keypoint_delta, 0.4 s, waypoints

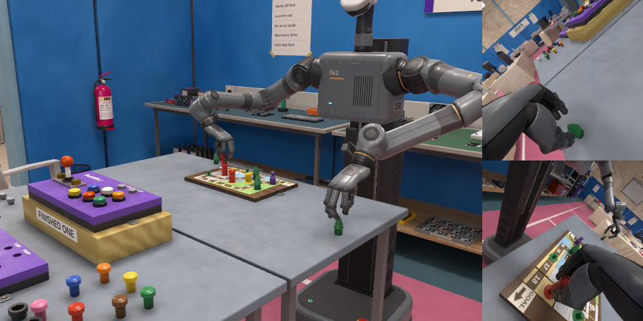R -67 439 1756, 2 100 -1, 80 -2 -60, 16, tips 17 30 124, 25 61 125, 6 63 124, -14 43 56. L 269 444 1162, -2 100 -1, 76 2 65, 34, tips 16 -22 124, 26 -72 125, 6 -72 125, -13 -40 67. Base. Camera 511, 0 25 97, 100 0 0

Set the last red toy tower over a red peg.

R502514499511499490487500509t501509498i500496499m500495498r500500500 L500500500497500497504500503t500500500i500500500m500500500r500500500 B500500500
